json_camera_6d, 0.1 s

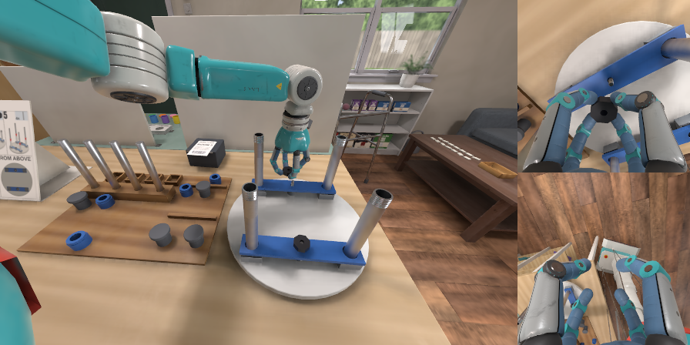R 459 50 -100, 0 81 59, -88 28 -39, 46, tips 0 -30 123, 30 0 123, 0 30 123, -30 0 123. L 82 -6 480, -1 80 59, 98 -10 15, 28, tips 0 20 123, 20 0 123, 0 -21 123, -21 0 123. Base. Head 32 36. Camera 1174, 0 -81 -59
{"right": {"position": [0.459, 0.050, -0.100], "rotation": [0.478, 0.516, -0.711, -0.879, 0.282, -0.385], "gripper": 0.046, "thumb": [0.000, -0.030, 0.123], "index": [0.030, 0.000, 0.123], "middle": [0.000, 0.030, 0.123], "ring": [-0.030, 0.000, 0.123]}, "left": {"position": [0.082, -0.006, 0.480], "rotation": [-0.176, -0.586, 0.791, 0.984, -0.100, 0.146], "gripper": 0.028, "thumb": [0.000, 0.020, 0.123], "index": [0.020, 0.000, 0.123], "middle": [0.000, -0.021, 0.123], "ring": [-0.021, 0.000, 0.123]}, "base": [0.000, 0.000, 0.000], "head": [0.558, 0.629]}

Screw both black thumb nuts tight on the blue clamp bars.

{"right": {"position": [0.458, 0.050, -0.100], "rotation": [0.478, 0.517, -0.711, -0.879, 0.282, -0.385], "gripper": 0.047, "thumb": [0.000, -0.030, 0.123], "index": [0.030, 0.000, 0.123], "middle": [0.000, 0.030, 0.123], "ring": [-0.030, 0.000, 0.123]}, "left": {"position": [0.084, -0.005, 0.481], "rotation": [-0.181, -0.582, 0.793, 0.984, -0.101, 0.150], "gripper": 0.013, "thumb": [0.000, 0.009, 0.118], "index": [0.004, 0.001, 0.116], "middle": [0.000, -0.005, 0.116], "ring": [-0.004, 0.000, 0.115]}, "base": [0.000, 0.000, 0.000], "head": [0.558, 0.629]}
